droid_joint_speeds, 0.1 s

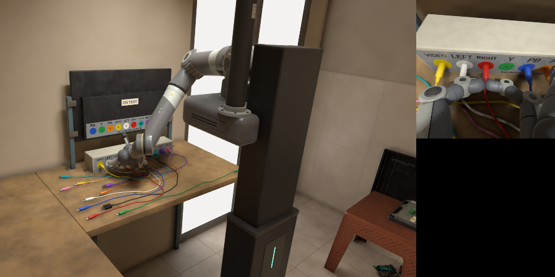R joints 20 93 35 106 31 -80 68, 642 125 35, 79 -2 -62, 0 -100 3, 0, tips 0 -13 157, 30 118 162, 0 8 159, -30 121 160. Torso joints 984. Base. Camera -623 775 675, 69 -65 -33, -66 -74 8

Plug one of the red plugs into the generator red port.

[0.01, 0.01, 0.00, 0.04, 0.00, -0.06, 0.03, 0.90, 0.000, -0.033, 0.014, 0.000, 0.019, -0.013, 0.000, 0.058, 0.004, 0.000, 0.011, -0.021, 0.000, 0.000, 0.000, 0.00]
